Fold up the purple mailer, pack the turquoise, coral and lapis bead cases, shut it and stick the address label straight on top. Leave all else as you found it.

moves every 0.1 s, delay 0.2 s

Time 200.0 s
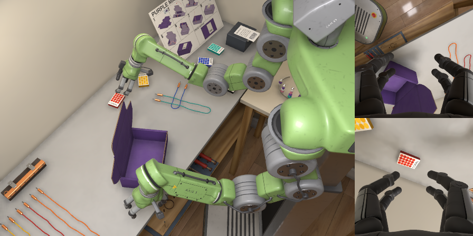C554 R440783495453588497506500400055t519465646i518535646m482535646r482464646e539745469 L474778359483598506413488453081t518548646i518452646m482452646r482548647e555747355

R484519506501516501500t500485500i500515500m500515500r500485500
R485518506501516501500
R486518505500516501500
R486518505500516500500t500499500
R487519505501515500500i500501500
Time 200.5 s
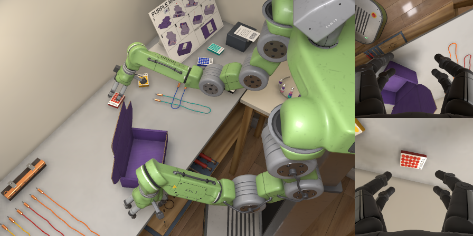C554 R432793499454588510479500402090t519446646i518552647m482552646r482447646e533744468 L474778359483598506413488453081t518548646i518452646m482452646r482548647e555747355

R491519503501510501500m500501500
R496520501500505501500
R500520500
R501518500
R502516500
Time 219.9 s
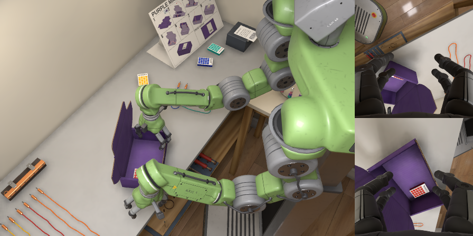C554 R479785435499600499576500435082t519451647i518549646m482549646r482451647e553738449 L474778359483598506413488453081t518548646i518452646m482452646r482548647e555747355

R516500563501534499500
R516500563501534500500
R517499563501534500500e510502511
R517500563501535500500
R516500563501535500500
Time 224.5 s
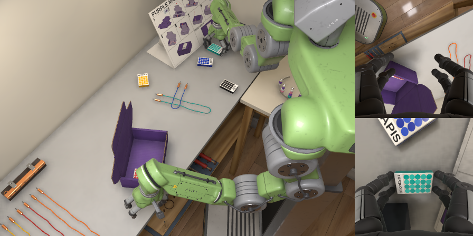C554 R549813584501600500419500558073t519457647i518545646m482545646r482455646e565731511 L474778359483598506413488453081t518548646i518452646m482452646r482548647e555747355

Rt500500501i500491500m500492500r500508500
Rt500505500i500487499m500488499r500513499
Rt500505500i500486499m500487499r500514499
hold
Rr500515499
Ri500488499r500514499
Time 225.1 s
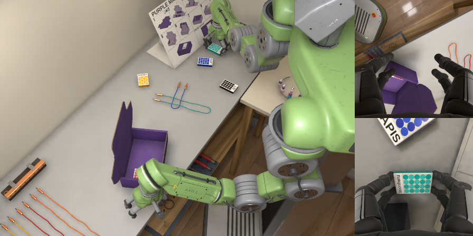C554 R549813584500600501419500558071t519455647i518542646m482542647r482455646e565731511 L474778359483598506413488453081t518548646i518452646m482452646r482548647e555747355

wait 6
R501499498
R501496498
R501491499r500515499
R500485500
R500481499
R501476499
R501475499
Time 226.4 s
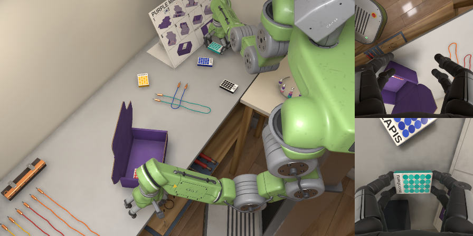C554 R549808584500600501419500558071t519455647i518542646m482542647r482456646e565730510 L474778359483598506413488453081t518548646i518452646m482452646r482548647e555747355

R501482500i500490499r500514499
Rt500506500
Rt500504500i500491499
hold
hold
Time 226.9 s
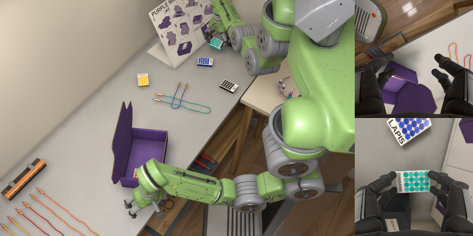C554 R549802584500600501419500558061t519459647i518535646m482542647r482456646e566728509 L474778359483598506413488453081t518548646i518452646m482452646r482548647e555747355

hold
R501498498
R501498497
hold
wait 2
R501506499
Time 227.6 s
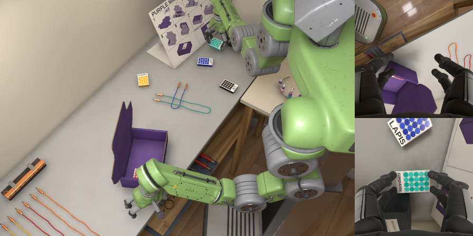C554 R549801584500600500419500558061t519459647i518535646m482542647r482456646e566729509 L474778359483598506413488453081t518548646i518452646m482452646r482548647e555747355

R501513499
R501516499
R501514499
R501512499
R500509499
R500504499
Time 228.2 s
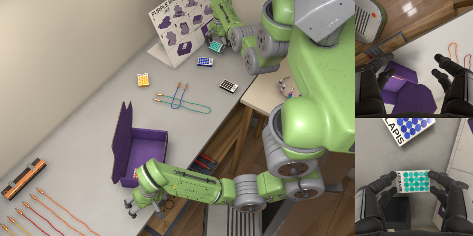C554 R549808584500600500419500558061t519459647i518535646m482542647r482456646e566730510 L474778359483598506413488453081t518548646i518452646m482452646r482548647e555747355

Ri500495500
hold
hold
Rt500501500i500497500m500490499r500513499
Rt500496500i500505501m500498500r500505500
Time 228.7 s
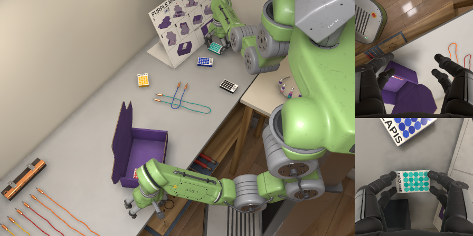C554 R549809584500600501419499558061t519458647i518535646m482541647r482455647e566731510 L474778359483598506413488453081t518548646i518452646m482452646r482548647e555747355

Rt500492500i500513501m500507500r500497500
Rt500491500i500517501m500510500r500494500
Rt500493500i500517501m500510500r500493500
Rt500497500i500508500m500505500r500495500
Ri500502500r500498500
hold
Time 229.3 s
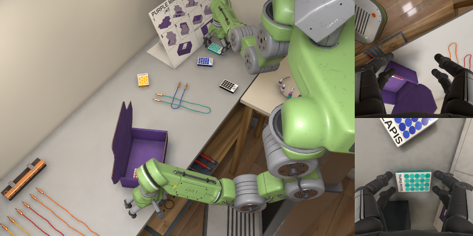C554 R549810584500600500419500558087t519449647i518551647m482551647r482449647e565731510 L474778359483598506413488453081t518548646i518452646m482452646r482548647e555747355

hold
hold
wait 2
R501500499
R501502499
R501504499
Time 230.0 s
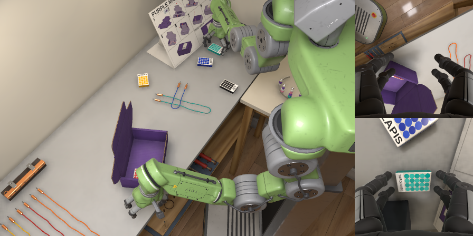C554 R549810584500600500419500558088t519449647i518552647m482552647r482448647e565731510 L474778359483598506413488453081t518548646i518452646m482452646r482548647e555747355

R501505499
R501504499
hold
hold
hold
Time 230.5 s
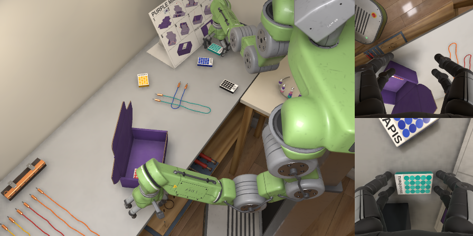C554 R549813584500600500419500558088t519449647i518552647m482552647r482448647e565731511 L474778359483598506413488453081t518548646i518452646m482452646r482548647e555747355

R501499500t500507500i500496500m500495500r500505500
R502499501t500512500i500490500m500489500r500511500
R502499501t500512500i500489500m500488500r500512500
Ri500489500m500488500r500512500
Rt500494500i500499500m500499500r500501500
Rt500499499i500491499m500491499r500508499
Rt500507499i500484498m500483498r500517498
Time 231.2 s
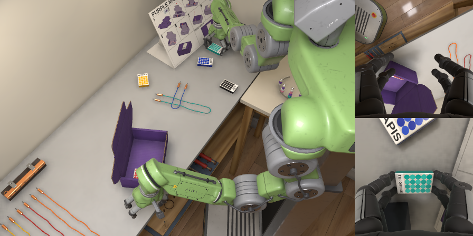C554 R549813585500600500419500558073t519457647i518545647m482544647r482457647e565731511 L474778359483598506413488453081t518548646i518452646m482452646r482548647e555747355

Rt500512499i500479497m500478497r500523497
hold
Rr500524496
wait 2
R501496499r500523497
R501492499
R501487499
R501483499
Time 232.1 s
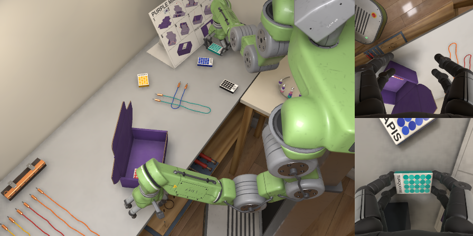C554 R549812585500600500419500558070t519456647i518542646m482542647r482456647e566731511 L474778359483598506413488453081t518548646i518452646m482452646r482548647e555747355

R501477499
R501475499
R500481499
hold
hold
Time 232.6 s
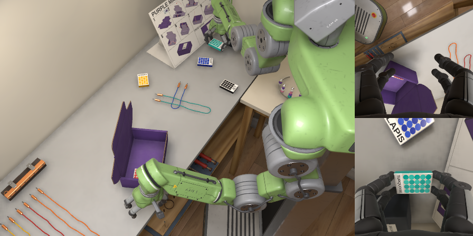C554 R549802585500600501419500558070t519456647i518542646m482542647r482456647e566728509 L474778359483598506413488453081t518548646i518452646m482452646r482548647e555747355

hold
R501477498
R499456495500498500500e500491494
R494452487500492500500
R487466476500485500500
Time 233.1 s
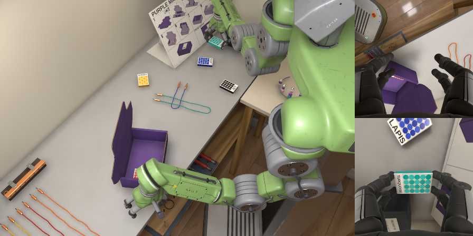C554 R549796584500600501419500558070t519456647i518542646m482542647r482456647e566726508 L474778359483598506413488453081t518548646i518452646m482452646r482548647e555747355

R479481465500478500500
R474492458499472500500
R472498454499469500500
R471499453499468500500
R471500452499469500500
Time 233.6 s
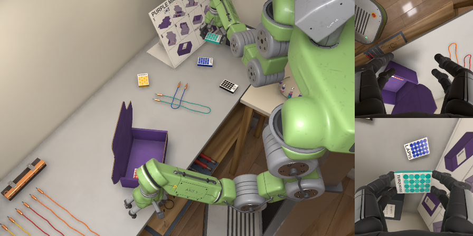C554 R540784569500600501404500527070t519456647i518542646m482542647r482456647e564729494 L474778359483598506413488453081t518548646i518452646m482452646r482548647e555747355

R471499452499469500500
R470499452499468500500
R471499452500468500500
R471500452499469500500
R471500453499469501500
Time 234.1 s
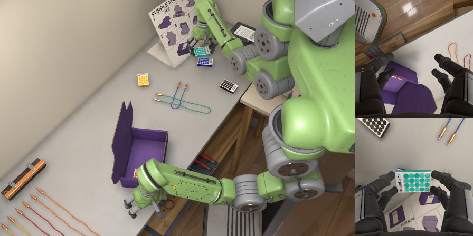C554 R525784546500600501404501472070t519456647i518542646m482542647r482456647e563733478 L474778359483598506413488453081t518548646i518452646m482452646r482548647e555747355

R470499453499469501500
R471499452499468500500
R471499453499468500500e499506485
R471500453499469501500
R472500453499469500500
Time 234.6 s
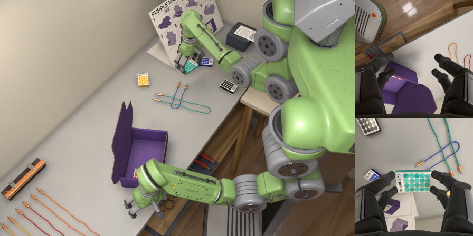C554 R510784522500600501433501426070t519456647i518542646m482542647r482457647e564736467 L474778359483598506413488453081t518548646i518452646m482452646r482548647e555747355

R471499453500469500500
R472499453500469501500
R473499453499469501500
R476499452499469500500
R479500451499469500500
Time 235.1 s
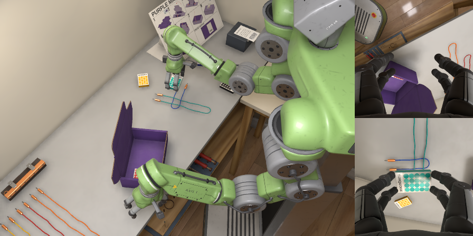C554 R495784498500600501481501402070t519456647i518542646m482542647r482457647e561737462 L474778359483598506413488453081t518548646i518452646m482452646r482548647e555747355

R484501449499470500500
R487501448499470501500
R489501447499470501500
R489501447499469500500
R488501447499469500500
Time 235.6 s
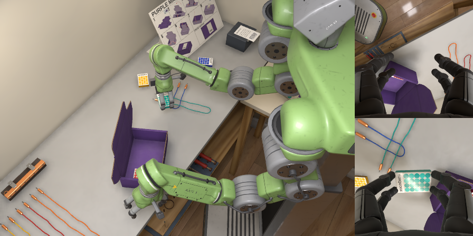C554 R485785472499600500536500407070t519456647i518542646m482542647r482457647e559739457 L474778359483598506413488453081t518548646i518452646m482452646r482548647e555747355

R488501447499469500500
R488502447499470501500
R488501448499470501500
R489501448499470500500
R489501448499469500500
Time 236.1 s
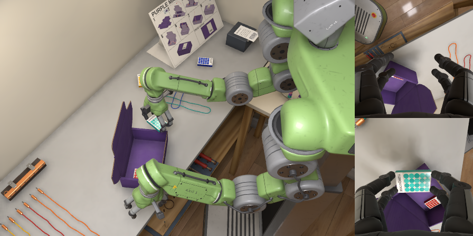C554 R479786445500600500579500439070t519456647i518542646m482542647r482457647e553739451 L474778359483598506413488453081t518548646i518452646m482452646r482548647e555747355

R488501447499469501500
R489501451499472501500
R494500469500482501500
R498499488
R501499500499499500500
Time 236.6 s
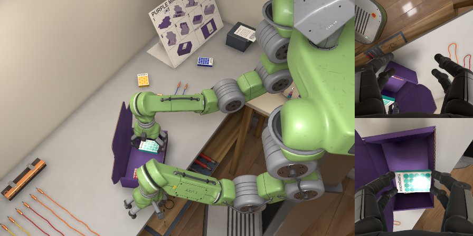C554 R473787419500600500599500487070t519456647i518542646m482542647r482457647e544738442 L474778359483598506413488453081t518548646i518452646m482452646r482548647e555747355

hold
hold
hold
hold
R501500501
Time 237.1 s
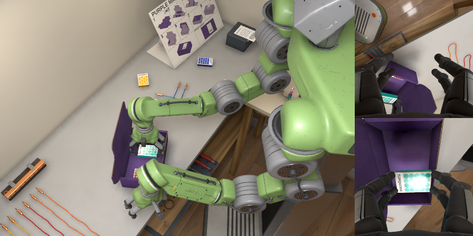C554 R472787418500600499599500490070t519456647i518542646m482542647r482457647e544738442 L474778359483598506413488453081t518548646i518452646m482452646r482548647e555747355

R501500502
hold
hold
hold
R497517501
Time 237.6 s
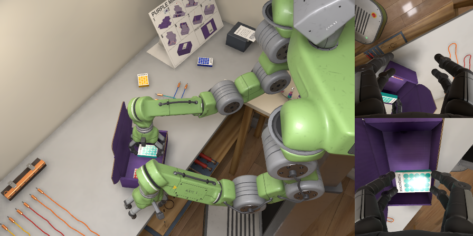C554 R472787418500600499599500490070t519456647i518542646m482542647r482457647e544739442 L474778359483598506413488453081t518548646i518452646m482452646r482548647e555747355

R494534502
R493542502
R494538502500501501500
R496532501
R498525501
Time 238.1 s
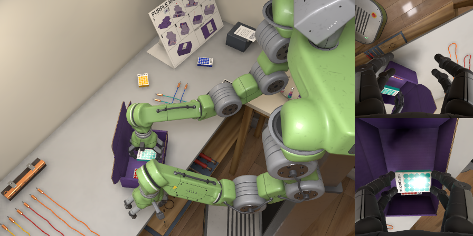C554 R470800418501600499599499490070t519456647i518542646m482542647r482456647e543743442 L474778359483598506413488453081t518548646i518452646m482452646r482548647e555747355

R499520500
R500516500
R500509500
R501504501
hold
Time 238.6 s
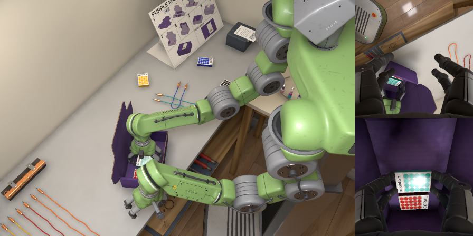C554 R468811418500600499599500489070t519456647i518542646m482542647r482457647e542746442 L474778359483598506413488453081t518548646i518452646m482452646r482548647e555747355

hold
Rt500508499i500486499m500485498r500517498
Rt500503500i500495500m500495500r500506500
Rt500499500i500500501m500500501r500499500
Rt500498500i500501500m500501500r500498500
Rt500498500i500501500m500501500r500498500
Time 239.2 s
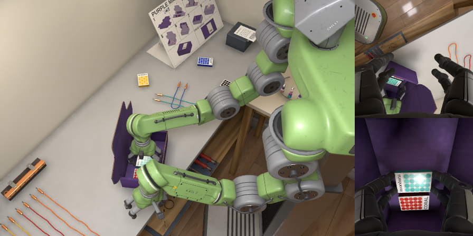C554 R468811418500600499599500489072t519456647i518544646m482544647r482456647e542746442 L474778358483598506413488453081t518548646i518452646m482452646r482548647e555747355

Rt500498500i500502500m500502500r500498500
Rt500497500i500503500m500503500r500497500
Ri500504500
Ri500504500
hold
Ri500501500
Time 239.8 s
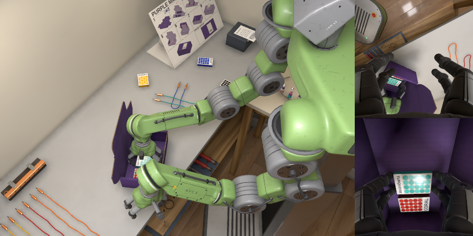C554 R468812419500600499599500489079t519452647i518547646m482547647r482452647e542746442 L474778359483598506413488453081t518548646i518452646m482452646r482548647e555747355

hold
R501496500i500499500
R503481500e501500500 Le499499500
R505463500i500501500m500501500
R507452500i500501500
R509449500
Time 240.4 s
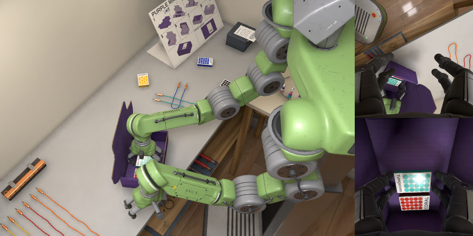C554 R469807419500600499599500489080t519451647i518548646m482547647r482452647e543746442 L474778359483598506413488453081t518548646i518452646m482452646r482548647e555747355

R510454506500504499500m500501500
R511463516500509499500
R512478532500519499500
R513491546500527499500
R515498554500532499500
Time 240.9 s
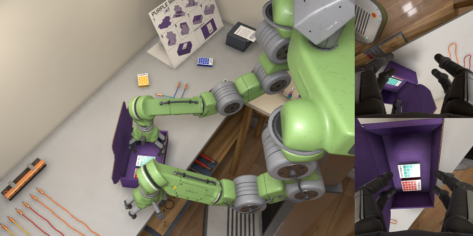C554 R473785422499600499598501480081t519451647i518548646m482548647r482452647e547739445 L474778358483598506413488453081t518548646i518452646m482452646r482548647e555747355

R515499556500533499500
R515499556501533500500
R515500556501533500500
R515500556501534499500
R514500556501533499500
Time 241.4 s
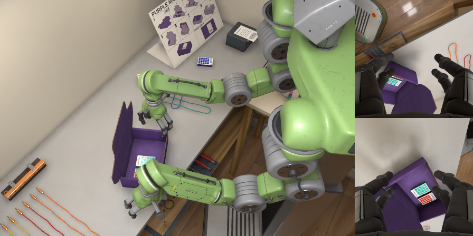C554 R480784450499600499572500431081t519451647i518548646m482548647r482452647e557739454 L474778359483598506413488453081t518548646i518452646m482452646r482548647e555747355

R514500556501533500500
R515499556501533500500
R515499555501533500500
R515500554501533500500
R518500553501533500500
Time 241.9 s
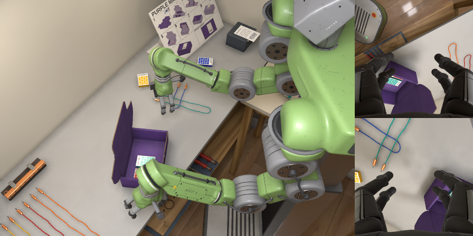C554 R487784479499600499520499402081t519451647i518548646m482548647r482452647e561737459 L474778359483598506413488453081t518548646i518452646m482452646r482548647e555747355

R522501552500533500500
R527502550500533500500
R530502549501533499500
R531502548501533499500
R530502548501533500500
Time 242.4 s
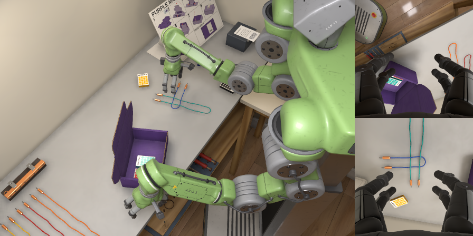C554 R498785506499600499462499407081t519451647i518548646m482548647r482452647e562736465 L474778359483598506413488453081t518548646i518452646m482452646r482548647e555747355

R530503548501533500500
R531503548501533500500
R531503548501533499500
R530502548501533499500
R530502548501533500500
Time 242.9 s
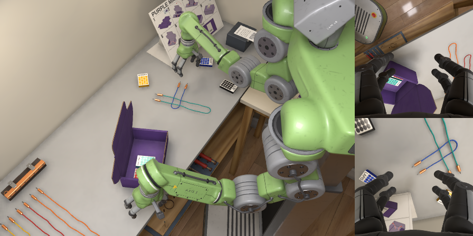C554 R514787531499600500417499445081t519451647i518548646m482548647r482452647e563734473 L474778359483598506413488453081t518548646i518452646m482452646r482548647e555747355

R531502548501533500500
R531502548501533500500
R528502544501531499500
R518501528501520500500
hold
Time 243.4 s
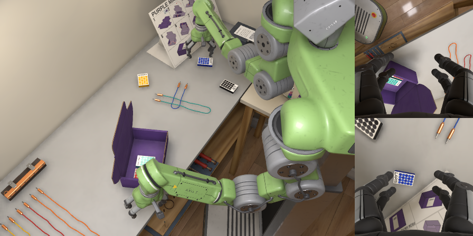C554 R529789556500600500400500501081t519451647i518548646m482548647r482452647e563730488 L474778359483598506413488453081t518548646i518452646m482452646r482548647e555747355

R501499500
hold
R499501499t500498500i500503500m500503500r500497500
R497515501t500496500i500504500m500504500r500496500
R495530502500499500500
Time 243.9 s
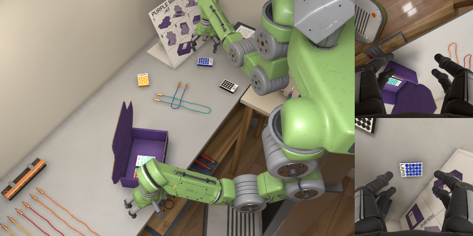C554 R532789561500600501401500513081t519451647i518548646m482548647r482452647e563730490 L474778359483598506413488453081t518548646i518452646m482452646r482548647e555747355

R497538501
R499535501501499500500
R501530499
R501524498
R501519498
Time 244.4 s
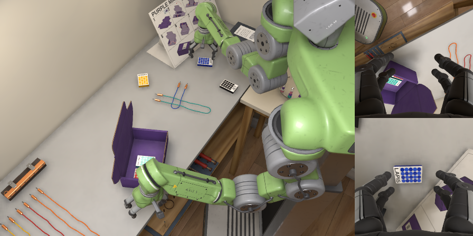C554 R530805562500600500401500512088t519448647i518552646m482552647r482448647e562736491 L474778359483598506413488453081t518548646i518452646m482452646r482548647e555747355

R500515499
R500511499
hold
hold
Rt500502501
